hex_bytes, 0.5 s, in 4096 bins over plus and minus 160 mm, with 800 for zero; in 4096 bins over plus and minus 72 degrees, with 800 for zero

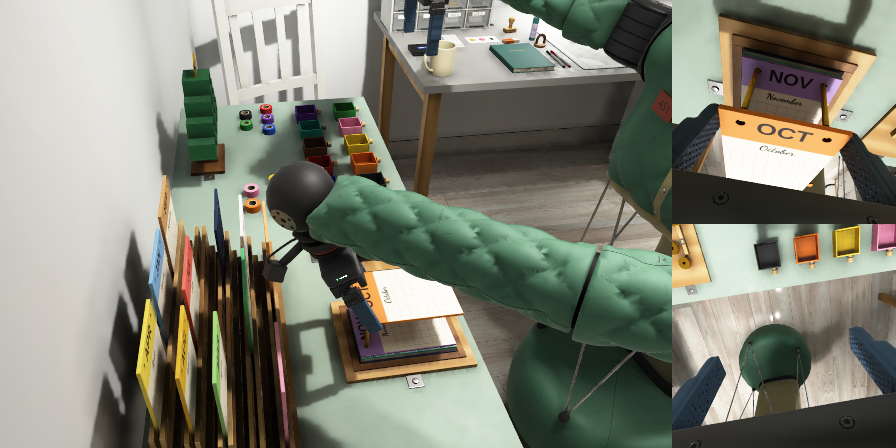R 159 370 1025, 0 100 0, -24 0 97, 110. L 48 594 579, 42 91 7, -16 0 99, 104. Camera 684, 1 62 78, 100 -1 0

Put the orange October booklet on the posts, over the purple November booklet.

80080080080080080000081C7FF82B800800800174
